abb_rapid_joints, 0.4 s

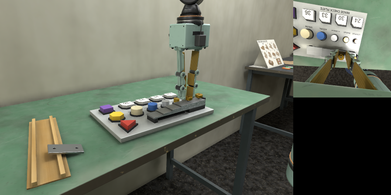R joints 56 25 135 1 20 36, 327 -428 937, 0 1 -100, -100 5 0, 33. Torso joints 107. Base. Camera 891 66 1153, -58 -76 -31, -79 61 0
MoveAbsJ [55.5,25.5,134.6,1.3,20.2,36.1], vmax, fine, tool0;
g_MoveTo 32.5;
Set_torso [107.3];
Set_base [0.0,0.0,0.0];

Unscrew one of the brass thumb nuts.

MoveAbsJ [53.8,24.4,137.5,0.8,18.2,38.3], vmax, fine, tool0;
Set_base [-0.1,0.0,0.0];
